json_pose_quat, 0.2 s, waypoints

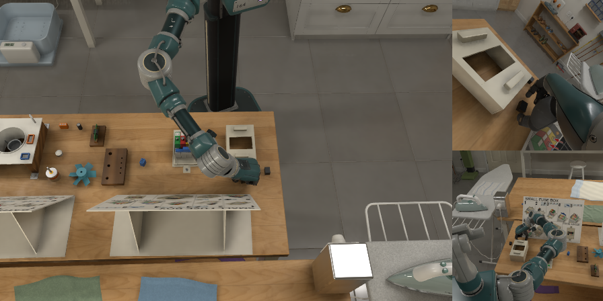R 624 -222 26, 0 1 -100, 10 100 0, 24, tips 15 20 124, 15 74 125, 6 44 74, -10 41 66, -22 39 60. Base. Camera 1096 -512 1172, -44 21 -87, 38 92 2
{"arm": {"position": [0.624, -0.222, 0.026], "rotation": [0.000, -0.049, -0.999, -0.003], "gripper": 0.024, "thumb": [0.015, 0.020, 0.124], "index": [0.015, 0.074, 0.125], "middle": [0.006, 0.044, 0.074], "ring": [-0.010, 0.041, 0.066], "little": [-0.022, 0.039, 0.060]}, "base": [0.000, 0.000, 0.000]}

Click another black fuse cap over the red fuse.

{"arm": {"position": [0.624, -0.222, 0.020], "rotation": [0.000, -0.049, -0.999, -0.002], "gripper": 0.019, "thumb": [0.015, 0.024, 0.124], "index": [0.015, 0.071, 0.125], "middle": [0.006, 0.043, 0.073], "ring": [-0.010, 0.041, 0.065], "little": [-0.021, 0.039, 0.060]}}
